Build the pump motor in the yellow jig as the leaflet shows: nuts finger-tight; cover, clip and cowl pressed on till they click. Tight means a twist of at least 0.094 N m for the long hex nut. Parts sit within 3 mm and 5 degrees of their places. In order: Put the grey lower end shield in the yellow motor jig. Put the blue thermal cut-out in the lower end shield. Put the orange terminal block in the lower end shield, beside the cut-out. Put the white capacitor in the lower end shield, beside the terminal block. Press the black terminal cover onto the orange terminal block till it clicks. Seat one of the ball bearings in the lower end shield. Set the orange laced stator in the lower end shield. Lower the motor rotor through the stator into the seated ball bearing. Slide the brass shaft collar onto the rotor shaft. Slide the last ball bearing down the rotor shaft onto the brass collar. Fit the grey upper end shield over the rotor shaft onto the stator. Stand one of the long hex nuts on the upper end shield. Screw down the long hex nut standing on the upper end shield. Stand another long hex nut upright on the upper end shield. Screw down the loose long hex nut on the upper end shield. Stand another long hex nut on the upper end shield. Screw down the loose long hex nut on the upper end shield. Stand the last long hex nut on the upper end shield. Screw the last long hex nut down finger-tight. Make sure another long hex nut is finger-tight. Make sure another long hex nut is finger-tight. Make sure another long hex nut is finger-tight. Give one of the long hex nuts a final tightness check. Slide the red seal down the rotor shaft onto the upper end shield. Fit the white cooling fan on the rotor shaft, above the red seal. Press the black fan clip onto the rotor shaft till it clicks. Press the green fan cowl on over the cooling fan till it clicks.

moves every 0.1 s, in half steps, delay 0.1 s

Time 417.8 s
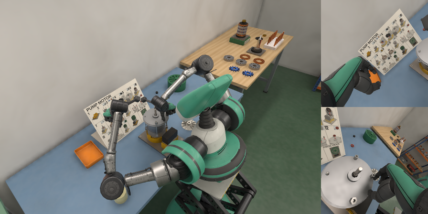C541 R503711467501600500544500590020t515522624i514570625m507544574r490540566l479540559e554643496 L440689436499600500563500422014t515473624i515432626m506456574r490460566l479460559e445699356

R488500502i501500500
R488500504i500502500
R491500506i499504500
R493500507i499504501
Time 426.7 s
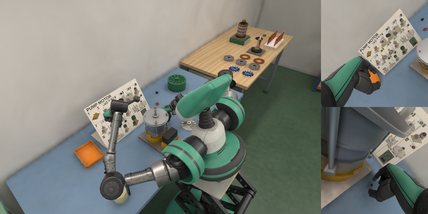C541 R501756505499600500405499530015t515526624i515568625m506544575r490540566l479539560e603689530 L440689436500600500563500422014t515473624i515432626m506456574r490460566l479460559e445699356

R500510500
R502512500
R500512500
R500510500
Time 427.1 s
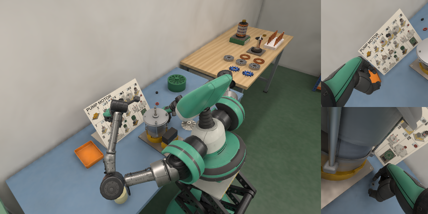C541 R501758505499600500405499530015t515526624i515568625m506544575r490540566l479539560e602690530 L440689436500600500563500422014t515473624i515432626m506456574r490460566l479460559e445699356

R500510500
R502512500
R502512500
R502500500
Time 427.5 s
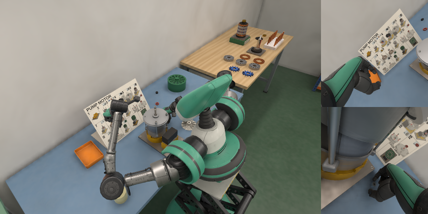C541 R501760504499600500405499530015t515526624i515568625m506544575r490540566l479539560e602690530 L440689436499600500563500422014t515473624i515432626m506456574r490460566l479460559e445699356

hold
Rt501500500
hold
Ri499500500
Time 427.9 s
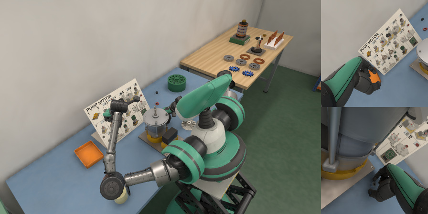C541 R501760504499600500405499530015t515526624i515568625m506544575r490540566l479539560e602690530 L440689436500600500563500422014t515473624i515432626m506456574r490460566l479460559e445699356

hold
R500498502500500498500t500504500i500496500
R500494502
R500492500t500504500i500495500
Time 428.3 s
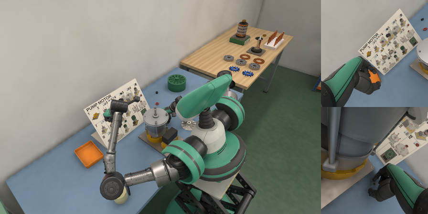C541 R501760505500600500405500530012t515528624i515566625m506544575r490540566l479539560e602690530 L440689436500600500563500422014t515473624i515432626m506456574r490460566l479460559e445699356

Rt500504500i500495500
Ri500495500
Rt500503500i501495500
Rt500503500i501495500
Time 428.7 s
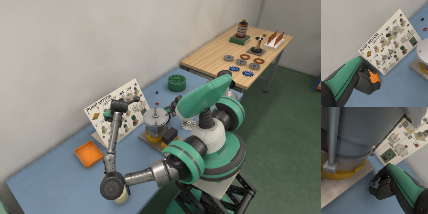C541 R501759505500600500405500530005t515532624i515560625m506544575r490540566l479539560e602690530 L440689436500600500563500422014t515473624i515432626m506456574r490460566l479460559e445699356

Rt500504500i501495500
Rt500502499i500497499
Rt500507498i501492497m500500498r500500498l500501498
Rt501513495i502487494m500500497r500500497l501500497
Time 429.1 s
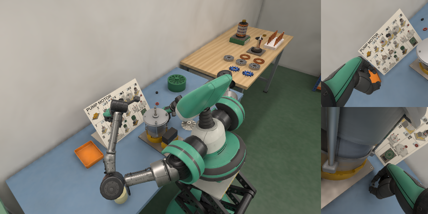C541 R501759505500600500405500530003t515533624i516558626m506544575r490540566l479539560e602690530 L440689436500600500563500422014t515473624i515432626m506456574r490460566l479460559e445699356

Rt501515495i502486494l501501497
Rt501516495i502486495m500500497r500500497l501501497
Rm500500497r500500497
Rt502515495m500500497l500500498
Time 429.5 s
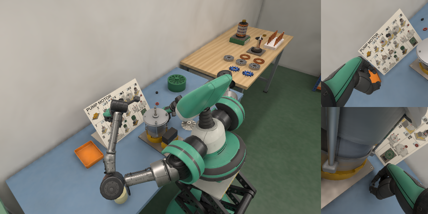C541 R501759505500600500405500530001t515534624i516557625m506544571r490540563l479540556e602690530 L440689436500600500563500422014t515473624i515432626m506456574r490460566l479460559e445699356

Rm500500497r500500497l500500498
hold
R500488500m500500497r500501497l500501498 L501496492
R500470500 L502492477e509486468
R500446500m500500497r500501498l500501498 L503488457e517480445
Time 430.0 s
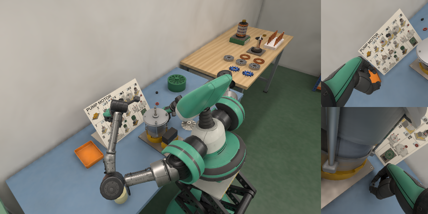C541 R501758505500600500405500530001t515534624i516557625m506544568r490541559l479540554e602690530 L440689436500600500563500422014t515473624i515432626m506456574r490460566l479460559e445699355

R502422500 L506482436
R502406498m500500497r500501498l500501498 L507478420
R500396500 L506474412
R500392500e505464491 L506474412
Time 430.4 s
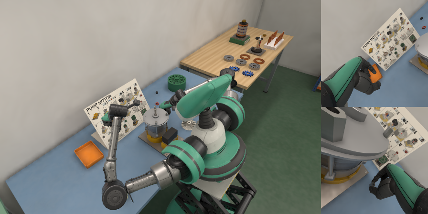C541 R501744505500600500405500530001t515534624i516557625m506544565r490542557l478541551e605686529 L441686424499600500563500422014t515473624i515432626m506456574r490460566l479460559e450695343

R500390500e503460491 L505476420500500498500
R498390498 L506480436
R498390498 L503486455
R488396490500506498500 L502492473
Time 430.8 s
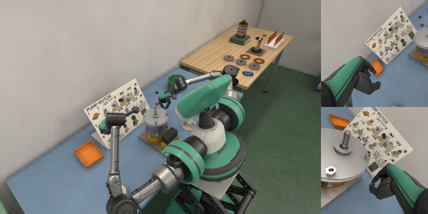C541 R501721505500600500405500530001t515535624i516557625m506544563r490542556l478542551e605678527 L442681408500600500563500422014t515473624i515432626m506456574r490460566l479460559e460691327

R473404474500516498500 L500496488
R459424458500526500500e431432485
R447448446500534500500e417426477
R442466441502538500500
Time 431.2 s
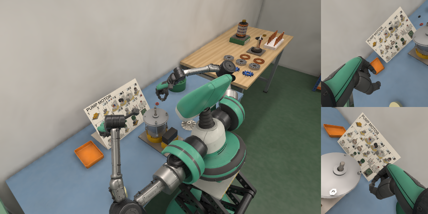C541 R497702500500600500408501539001t515535624i516557625m506544563r490542556l478542551e597668526 L442680404500600500562500422014t515473624i515432626m506456574r490460566l479460559e464690324

R441474437502538500500
R441474437500538500500
R441474439500538500500
R441482439500536502500
